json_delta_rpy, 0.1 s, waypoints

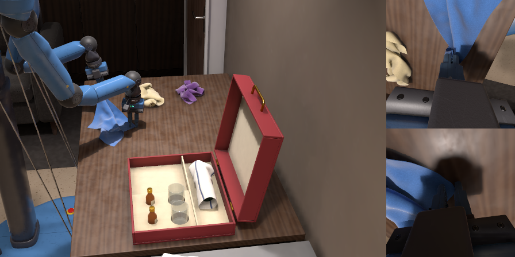R 428 85 13, -3 1 -100, 99 -17 -3, 17. L 297 227 122, 20 -4 -98, -98 1 -20, 2. Base. Camera 431 -1816 1172, 12 84 -53, 99 -13 1

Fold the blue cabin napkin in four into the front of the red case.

{"right": {"position": {"x": -0.1, "y": -2.1, "z": -4.1}, "rotation": {"roll": -0.1, "pitch": 0.3, "yaw": 0.2}, "grip": 0.14}, "left": {"position": {"x": 0.6, "y": 0.2, "z": -1.1}, "rotation": {"roll": 0.0, "pitch": 0.1, "yaw": 0.0}, "grip": 0.00}, "base": {"forward": -0.1, "left": -0.4, "turn_left": 0.0}}
